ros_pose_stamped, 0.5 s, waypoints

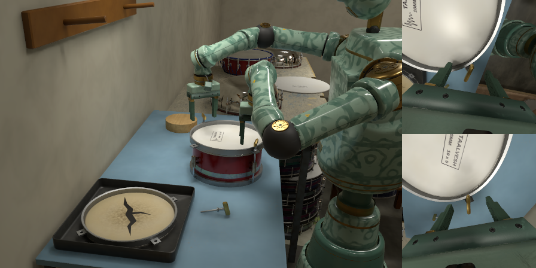R 557 -95 158, -2 0 -100, 85 52 -2, 75. L 365 106 158, -1 -1 -100, -100 0 1, 75. Base. Camera 394 1237 649, 12 -91 -39, -99 -14 2
right_pose: {position: {x: 0.5573, y: -0.0947, z: 0.1576}, orientation: {x: -0.488, y: -0.873, z: 0.007, w: 0.010}}
right_gripper: {position: 0.0752}
left_pose: {position: {x: 0.3652, y: 0.1061, z: 0.1581}, orientation: {x: 0.707, y: -0.707, z: 0.001, w: 0.006}}
left_gripper: {position: 0.0755}
base: {forward: 0.0000, left: 0.0000, turn_left: 0.000}

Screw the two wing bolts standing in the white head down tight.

right_pose: {position: {x: 0.5562, y: -0.0934, z: 0.1581}, orientation: {x: 0.078, y: -0.997, z: 0.001, w: 0.012}}
left_pose: {position: {x: 0.3645, y: 0.1074, z: 0.1599}, orientation: {x: 0.981, y: -0.196, z: -0.004, w: 0.009}}
base: {forward: 0.0000, left: 0.0005, turn_left: 0.000}
